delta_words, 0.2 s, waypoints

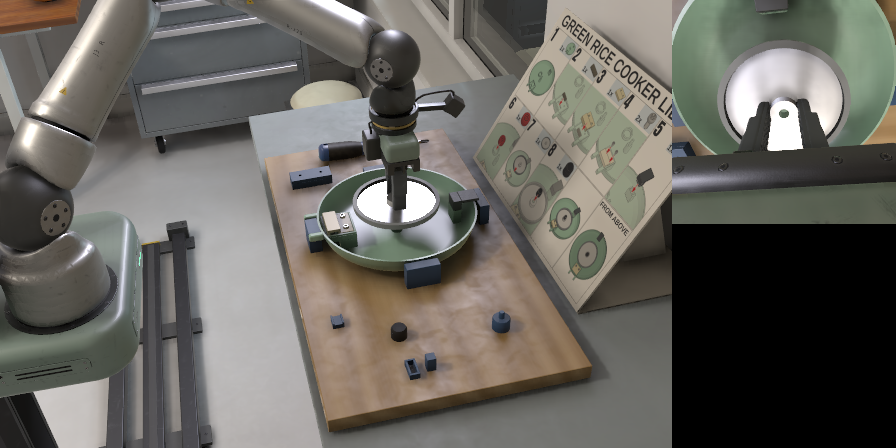R 42 684 975, 0 100 0, 17 0 -98, 27. Camera 778, -4 60 80, 100 7 0

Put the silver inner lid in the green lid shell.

R away 1 tipaway 0 close 10
